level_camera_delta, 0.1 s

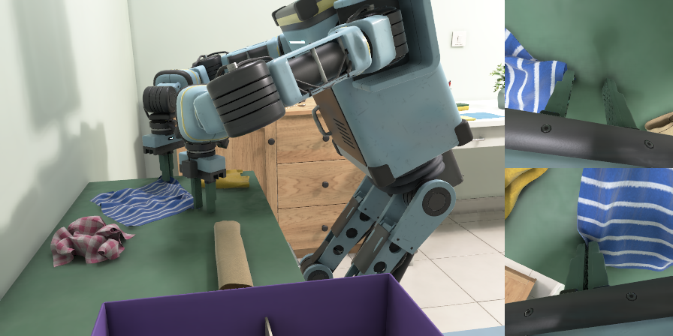R -244 346 1133, 0 100 0, -57 0 -82, 2. L -124 360 939, -1 100 0, 71 1 -70, 36. Base. Camera 1153, -1 28 96, 100 4 0

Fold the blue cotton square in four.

R500500500500500500501 L503502500500500499499 B500500500
